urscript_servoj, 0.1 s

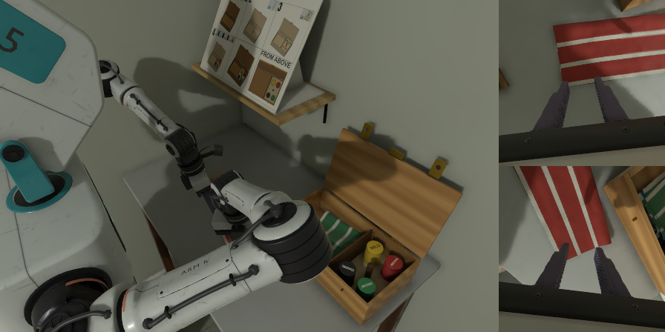R joints 112 22 -121 113 -89 65 40, 421 -96 78, 16 -7 -98, 72 -68 16, 46. L joints 107 39 -119 120 84 -56 69, 424 110 70, 18 -17 -97, -23 -96 13, 46. Torso joints 322. Base. Camera 143 -538 818, 41 65 -64, 82 -58 -5
servoj([1.9603, 0.3855, -2.1108, 1.9767, -1.5478, 1.1410, 0.7008]) # right
rq_move(164) # right
servoj([1.8736, 0.6732, -2.0788, 2.0867, 1.4635, -0.9770, 1.1982]) # left
rq_move(164) # left
set_torso([0.322])
set_base([0.000, 0.000, 0.0000])

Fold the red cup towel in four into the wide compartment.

servoj([1.9434, 0.3868, -2.0812, 1.8792, -1.4590, 1.1638, 0.7130]) # right
servoj([1.8891, 0.6198, -2.0763, 2.1142, 1.4044, -1.0095, 1.3037]) # left
